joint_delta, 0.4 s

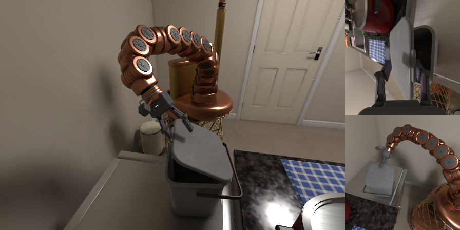R joints 36 15 21 8 14 32 -24, 474 -479 1135, 59 30 -75, -45 -64 -62, 55. Torso joints 621. Camera 821 -717 1447, -74 45 -51, 53 85 -3

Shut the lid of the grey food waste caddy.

R499515520497511499453499
